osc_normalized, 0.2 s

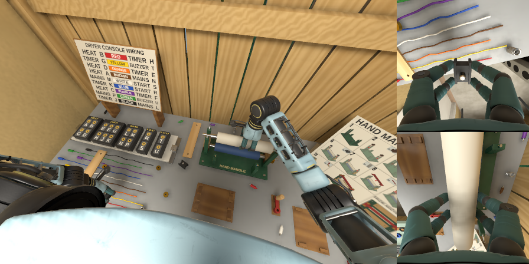R 482 -108 1043, -1 0 -100, 100 0 -1, 42, tips 19 -29 130, 19 30 131, -19 30 131, -19 -29 131. L 152 444 917, 0 0 -100, -26 -97 0, 26, tips 18 21 130, 19 -22 131, -19 -21 131, -19 21 131. Base. Camera 121 18 1617, 53 13 -84, 24 -97 0

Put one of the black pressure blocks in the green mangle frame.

[0.131, 0.002, -0.065, 0.000, 0.000, 0.000, 0.51, 0.000, 0.000, 0.000, 0.000, 0.000, 0.000, 0.000, 0.000, 0.000, 0.000, 0.000, 0.000, 0.000, 0.000, 0.000, 0.000, 0.000, 0.000, 0.79, 0.000, 0.000, 0.000, 0.000, 0.000, 0.000, 0.000, 0.000, 0.000, 0.000, 0.000, 0.000, 0.000, 0.000, 0.000]
